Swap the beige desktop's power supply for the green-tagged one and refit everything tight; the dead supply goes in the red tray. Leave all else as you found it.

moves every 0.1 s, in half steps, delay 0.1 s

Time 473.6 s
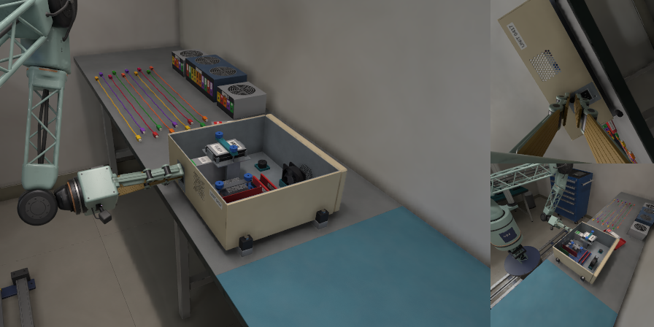C532 R458655488587500549470579554013e388548497

hold
hold
R500500500
R500500500500500500500
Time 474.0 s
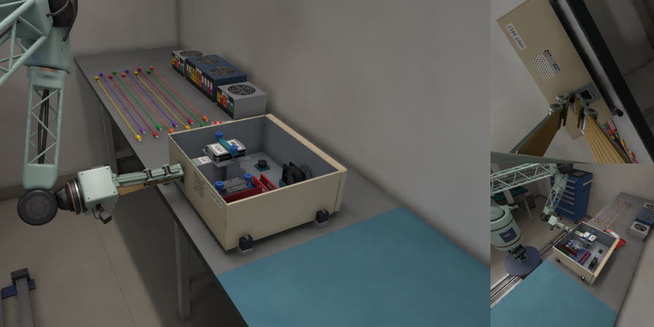C532 R458655488587500549469578554013e388548497

hold
hold
R501500498472502484510
R501500498444502467506
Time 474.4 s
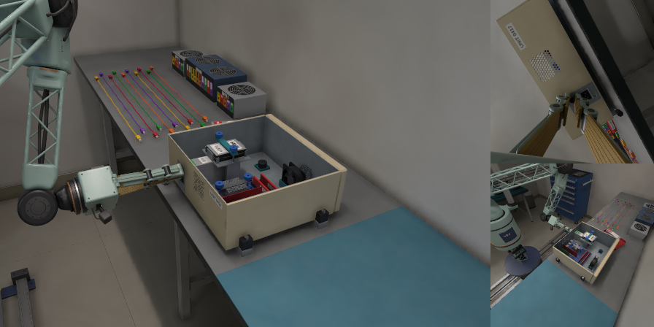C532 R458655488587501549470580552013e388548497

R501498498433500462500
R500500500429498460500
R500500500427498460500
R500500500428500458500
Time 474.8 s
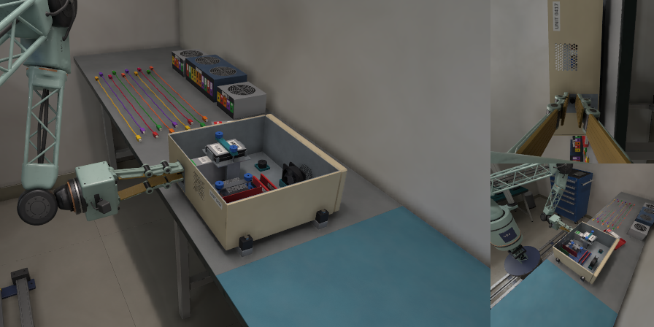C532 R458655487587501549497600504019e388548497

R500500500430500458500
R500500500429500460500
R500500500429500460500
R498500499427500460500
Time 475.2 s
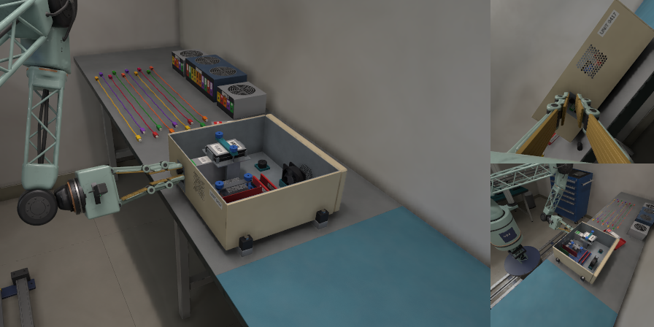C532 R458655487587500549526584453019e388548497

R500500500428500458500
R500498500428498458500
R500500500427500460500
R500500500429500460500
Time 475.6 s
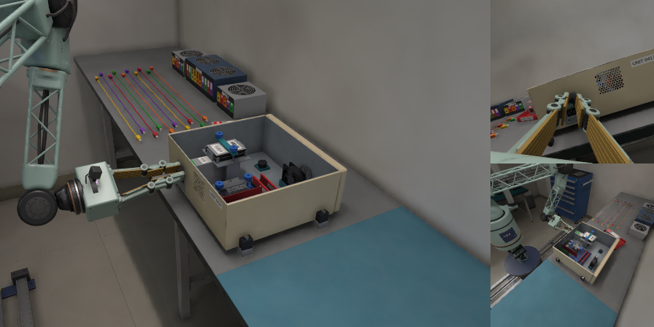C532 R458655487587500549546536419019e388549497

R499502502429500460500
R500502500429500460500
R498498499427498460500
R500500500427498460500
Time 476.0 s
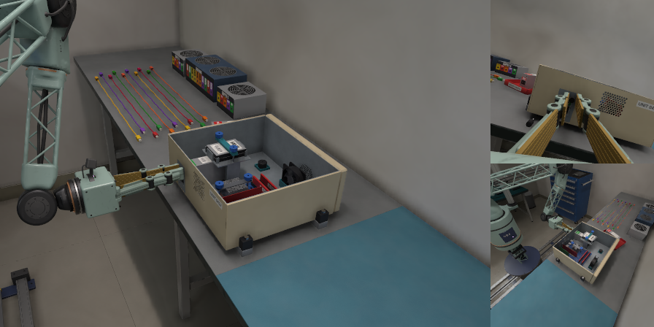C532 R458655487587500549547476415019e388548497

R502500501428500458500
R500500500430500458500
R500500500429500460500
R500500500429500460500
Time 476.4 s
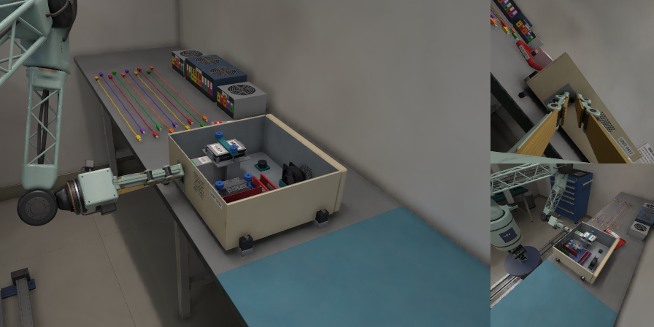C532 R458655487587500549532424444019e388549497

R500500500456500476489
R500500500511500506500
R500500500556500533500
R500500500573500540500
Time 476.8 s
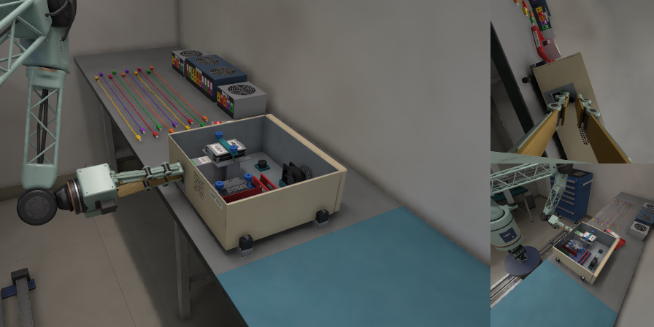C532 R458655487587500549526415455016e388548497

R500498500573500540500
R500498500573500540500
R501498498573500540500
R501500498573500540500
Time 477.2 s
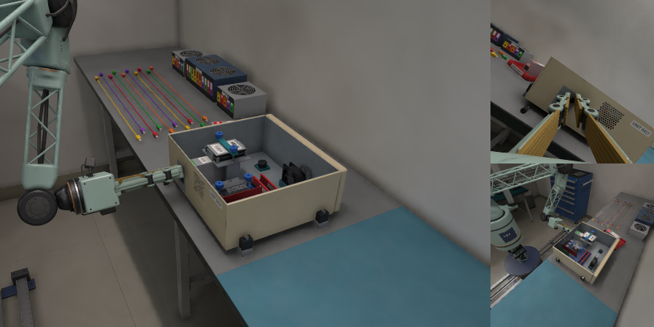C532 R458655488587500549546462420013e388548497

R501500498569500539500
R501500498551502531500
R501500498533502520500
R501500498526500516500
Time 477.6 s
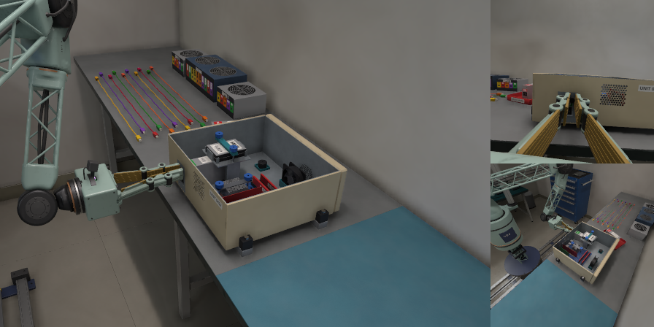C532 R458655488587500549549511413013e388548497

R501500498525500513500
R501500498523500512500
R501500498523502512500
R501500498523502514500
